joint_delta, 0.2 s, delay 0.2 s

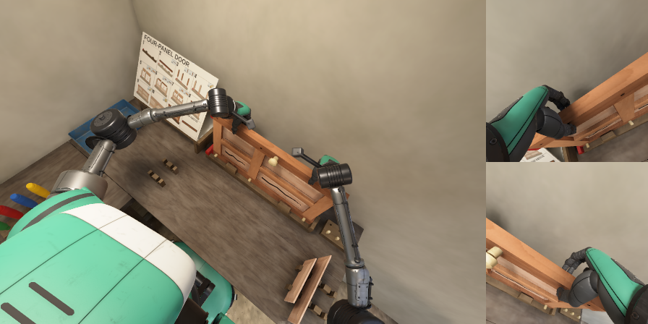R joints 90 47 -67 97 62 -84 47, 577 -187 342, 1 1 -100, 100 -1 1, 35, tips 15 21 124, 23 72 125, 6 71 125, -10 40 66, -21 39 60. L joints 85 38 -63 95 55 -88 49, 582 131 330, 1 0 -100, -100 1 -1, 26, tips 12 -24 127, 23 -65 124, 6 -65 123, -10 -40 61, -21 -40 55. Torso joints 307. Base. Camera 139 -117 964, 45 21 -87, 59 -80 12

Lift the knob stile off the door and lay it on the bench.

R487505497508492510505490t501508499i500495499m500494499r500500499l500500499 L500501500501499501500485t500491499i500504499m499504499r500500500l500500500 B500500500
